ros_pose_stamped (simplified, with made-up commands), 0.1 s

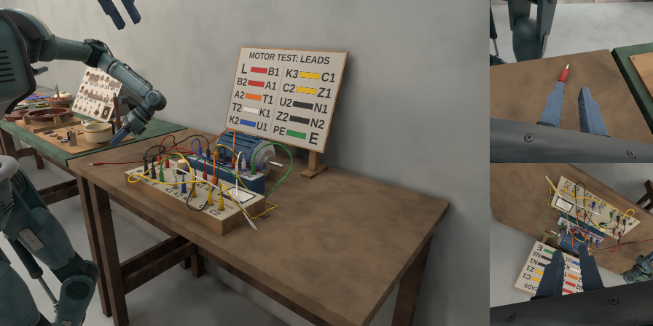R 426 -195 469, 35 34 -87, -93 19 -31, 20. L 228 347 76, -74 -21 -64, -28 96 0, 20. Base. Camera 556 -858 456, 11 92 -37, 99 -11 0
right_pose: {position: {x: 0.4264, y: -0.1946, z: 0.4685}, orientation: {x: -0.636, y: 0.728, z: 0.012, w: 0.253}}
right_gripper: {position: 0.0202}
left_pose: {position: {x: 0.2277, y: 0.3468, z: 0.0761}, orientation: {x: 0.125, y: -0.897, z: 0.061, w: 0.419}}
left_gripper: {position: 0.0201}
base: {forward: 0.0000, left: 0.0000, turn_left: 0.000}

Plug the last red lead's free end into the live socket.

right_pose: {position: {x: 0.4263, y: -0.1946, z: 0.4685}, orientation: {x: -0.636, y: 0.728, z: 0.011, w: 0.253}}
left_pose: {position: {x: 0.2032, y: 0.3328, z: 0.0581}, orientation: {x: 0.090, y: -0.901, z: 0.044, w: 0.421}}
base: {forward: 0.0000, left: -0.0002, turn_left: 0.000}
